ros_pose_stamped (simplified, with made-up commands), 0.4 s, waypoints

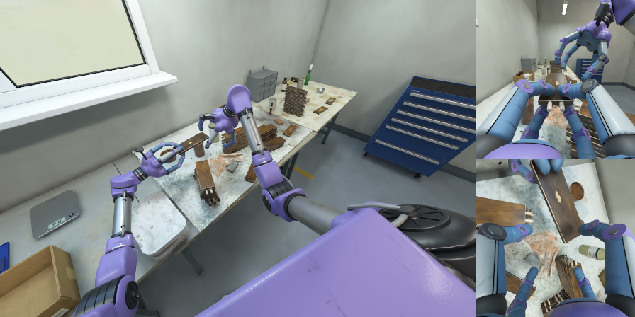R 739 -222 259, 41 31 -85, 69 -73 6, 125, tips 0 -72 179, 73 0 179, 0 72 179, -72 0 179. L 748 -45 235, 34 -94 10, -69 -17 70, 16, tips 0 19 175, 17 2 174, -1 -17 174, -18 -1 175. Head -26 44. Camera 94 -37 734, 65 -32 -69, -45 -90 0
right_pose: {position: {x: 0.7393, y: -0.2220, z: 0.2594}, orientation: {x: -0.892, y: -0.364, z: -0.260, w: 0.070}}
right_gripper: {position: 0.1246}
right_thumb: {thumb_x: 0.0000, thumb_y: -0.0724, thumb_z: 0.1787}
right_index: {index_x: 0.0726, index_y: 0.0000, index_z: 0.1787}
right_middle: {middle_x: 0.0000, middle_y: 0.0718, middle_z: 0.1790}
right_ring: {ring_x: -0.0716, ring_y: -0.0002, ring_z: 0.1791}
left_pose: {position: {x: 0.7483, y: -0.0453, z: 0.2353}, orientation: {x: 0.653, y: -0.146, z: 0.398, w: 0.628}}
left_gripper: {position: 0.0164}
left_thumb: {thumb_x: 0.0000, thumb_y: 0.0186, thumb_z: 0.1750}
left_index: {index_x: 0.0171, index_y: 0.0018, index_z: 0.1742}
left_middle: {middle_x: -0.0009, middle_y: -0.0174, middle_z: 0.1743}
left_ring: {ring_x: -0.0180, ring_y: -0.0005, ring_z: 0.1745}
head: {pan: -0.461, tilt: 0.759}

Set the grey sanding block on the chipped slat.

right_pose: {position: {x: 0.7120, y: -0.2950, z: 0.1707}, orientation: {x: -0.876, y: -0.254, z: -0.394, w: 0.111}}
right_thumb: {thumb_x: 0.0000, thumb_y: -0.0724, thumb_z: 0.1792}
right_index: {index_x: 0.0720, index_y: 0.0000, index_z: 0.1789}
right_middle: {middle_x: -0.0001, middle_y: 0.0722, middle_z: 0.1790}
right_ring: {ring_x: -0.0715, ring_y: -0.0004, ring_z: 0.1791}
left_pose: {position: {x: 0.7486, y: -0.0457, z: 0.2336}, orientation: {x: 0.643, y: -0.143, z: 0.402, w: 0.636}}
left_gripper: {position: 0.0015}
left_thumb: {thumb_x: 0.0000, thumb_y: 0.0082, thumb_z: 0.1689}
left_index: {index_x: 0.0033, index_y: -0.0033, index_z: 0.1663}
left_middle: {middle_x: 0.0033, middle_y: -0.0037, middle_z: 0.1667}
left_ring: {ring_x: -0.0030, ring_y: 0.0055, ring_z: 0.1656}
